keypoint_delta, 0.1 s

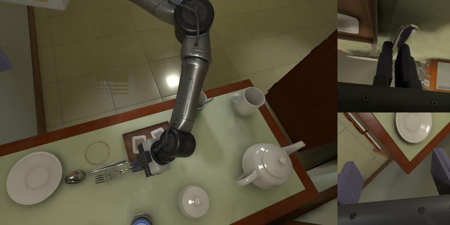R -381 390 254, 35 81 -47, -17 -44 -88, 94. L -35 602 91, -61 76 -22, 34 0 -94, 8. Base. Camera 635, 9 90 42, 99 -10 0

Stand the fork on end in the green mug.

R500500500 L506473522509499486515504470 B500500500
